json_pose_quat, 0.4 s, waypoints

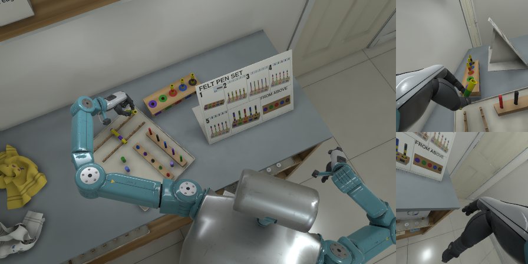R 463 -193 137, 0 0 -100, 100 0 0, 96, tips 15 -12 123, 21 106 124, 4 106 125. L 369 607 148, 8 -37 -93, -99 9 -12, 3, tips 15 -33 124, 16 -57 126, 7 -44 63. Base. Camera -74 121 1384, 35 15 -93, 40 -92 0
{"right": {"position": [0.463, -0.193, 0.137], "rotation": [0.001, -0.707, -0.707, -0.002], "gripper": 0.096, "thumb": [0.015, -0.012, 0.123], "index": [0.021, 0.106, 0.124], "middle": [0.004, 0.106, 0.125]}, "left": {"position": [0.369, 0.607, 0.148], "rotation": [0.095, 0.654, -0.731, 0.168], "gripper": 0.003, "thumb": [0.015, -0.033, 0.124], "index": [0.016, -0.057, 0.126], "middle": [0.007, -0.044, 0.063]}, "base": [0.000, 0.000, 0.000]}

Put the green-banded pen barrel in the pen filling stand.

{"left": {"position": [0.447, 0.576, 0.152], "rotation": [0.203, 0.658, -0.674, 0.268], "gripper": 0.000, "thumb": [0.016, -0.042, 0.122], "index": [0.018, -0.048, 0.122]}}
